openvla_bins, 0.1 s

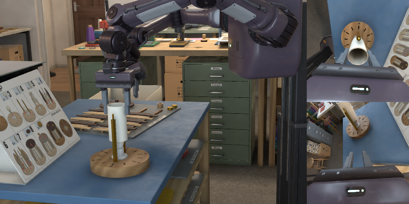R -80 -23 1823, 5 81 -59, -88 32 36, 27. L -111 25 1554, 3 97 24, -97 -3 24, 56. Base. Camera 574, -4 -97 -24

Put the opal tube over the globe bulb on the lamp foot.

128 128 128 128 128 128 63 129 137 130 128 128 128 116 128 128 128
